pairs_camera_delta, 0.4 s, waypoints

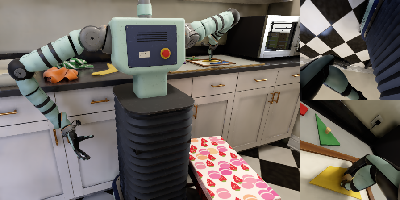R 478 -327 1513, 1 92 40, 35 -38 86, 13, tips 13 26 105, 18 50 106, 3 52 106. L -281 220 891, 96 13 -23, 16 -98 11, 81, tips 13 10 103, 18 -89 104, 3 -89 105. Base. Camera 1201, 0 -93 -37

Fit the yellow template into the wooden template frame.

R: position x=+0 y=+0 z=+0 grip=-13 thumb thumb_x=+0 thumb_y=+1 thumb_z=+0 index index_x=+0 index_y=-4 index_z=-1 middle middle_x=+0 middle_y=-9 middle_z=+0 | L: position x=+0 y=+0 z=+0 | base forward=+0 left=+0 turn_left=+0.0
